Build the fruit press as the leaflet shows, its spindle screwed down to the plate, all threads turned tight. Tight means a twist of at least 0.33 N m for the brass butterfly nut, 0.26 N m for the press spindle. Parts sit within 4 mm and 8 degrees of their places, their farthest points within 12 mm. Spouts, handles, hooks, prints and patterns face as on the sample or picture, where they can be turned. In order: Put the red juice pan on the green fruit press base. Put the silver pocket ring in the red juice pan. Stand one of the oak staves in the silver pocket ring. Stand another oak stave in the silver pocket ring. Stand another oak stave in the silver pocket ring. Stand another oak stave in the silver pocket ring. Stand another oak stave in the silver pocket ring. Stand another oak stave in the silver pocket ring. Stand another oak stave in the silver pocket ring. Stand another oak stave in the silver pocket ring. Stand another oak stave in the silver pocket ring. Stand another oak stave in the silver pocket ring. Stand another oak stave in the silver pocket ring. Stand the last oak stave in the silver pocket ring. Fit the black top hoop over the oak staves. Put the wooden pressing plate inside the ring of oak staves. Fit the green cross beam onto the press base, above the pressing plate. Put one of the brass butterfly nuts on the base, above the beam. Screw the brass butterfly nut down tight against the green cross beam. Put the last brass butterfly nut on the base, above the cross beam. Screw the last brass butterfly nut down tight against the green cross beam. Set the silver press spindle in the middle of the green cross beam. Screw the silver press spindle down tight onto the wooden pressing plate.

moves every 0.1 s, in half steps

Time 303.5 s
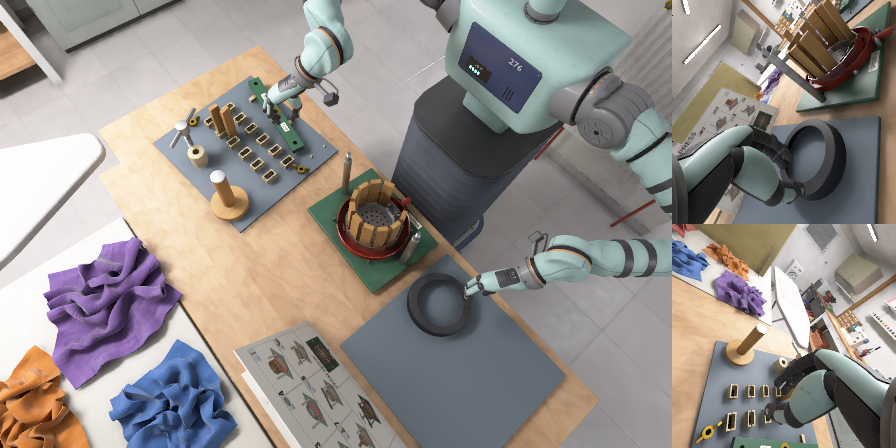C567 R480682388502600499400502493020t512523605i520556605m505556605e499614462 L587717299490598485598512512026t512480605i520441605m505442605e687669313

R394514562500554504500
R394516562502554504500
R392518563502554502500
R395520564502552502500
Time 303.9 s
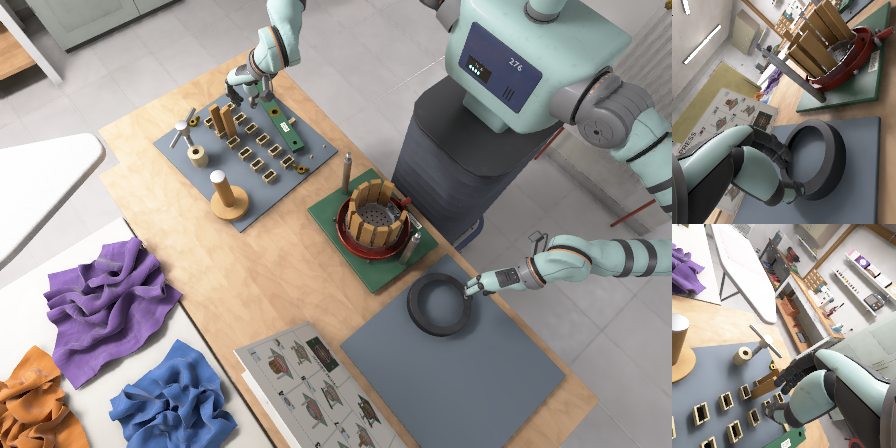C567 R457686401501600499406501533020t512523605i520556605m505556605e497618463 L587717299490598485598512512026t512480605i520441605m505442605e687669313

R398524562502550504500
R406530557502548504500
R429540544502540502500
R453550530502528502500
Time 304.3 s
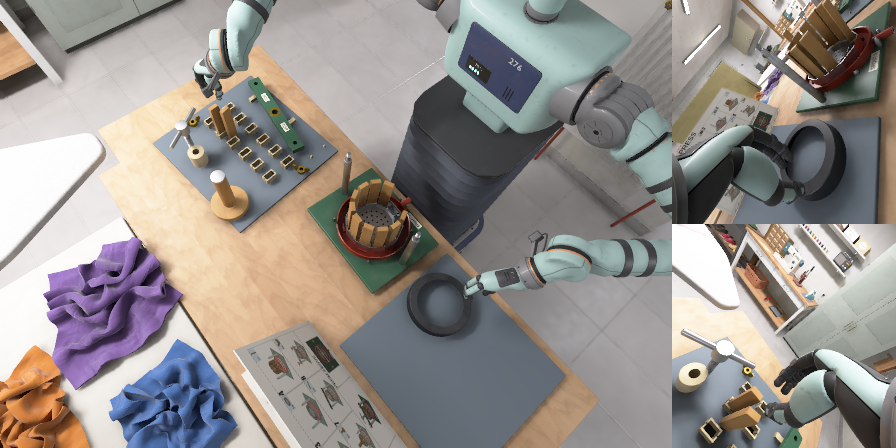C567 R436692413501600499424501565020t512523605i520556605m505556605e494626457 L587717299490598485598512512026t512480605i520441605m505442605e687669313

R476554517
R493548507
R500528504
R502508504500500502500
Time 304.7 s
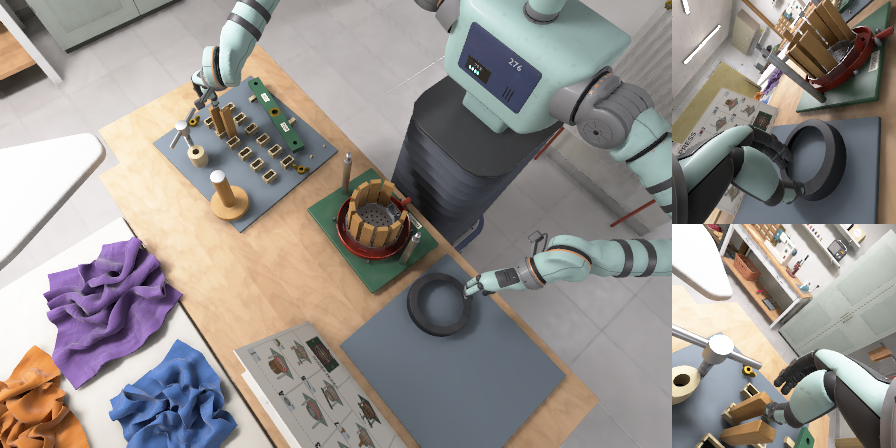C567 R431703416501600500430500572020t512523605i520556605m505556605e492632454 L587717299490598485599512512026t512480605i520441605m505442605e688669313

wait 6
R502496502
hold
hold
hold
